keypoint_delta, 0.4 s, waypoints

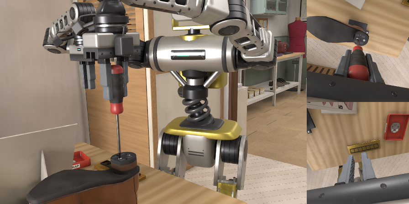R -200 138 908, 0 100 0, -73 0 69, 16. L -83 112 619, -1 100 0, 68 0 74, 29. Base. Camera 470, -1 21 98, 100 4 0

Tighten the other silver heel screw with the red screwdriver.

R500500500 L500502500490500465515500533 B500500500
